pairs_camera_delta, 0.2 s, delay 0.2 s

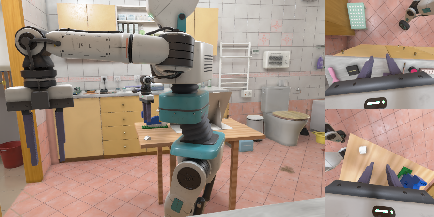R -104 71 1542, 2 98 20, -44 -17 88, 46. L -267 114 547, 1 98 19, 93 -8 36, 46. Base. Camera 475, -1 -98 -19

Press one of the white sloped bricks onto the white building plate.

R: position x=+4 y=+55 z=-69 rotation rx=-0.3 ry=-8.8 rz=-1.6 | L: position x=+0 y=+0 z=+0
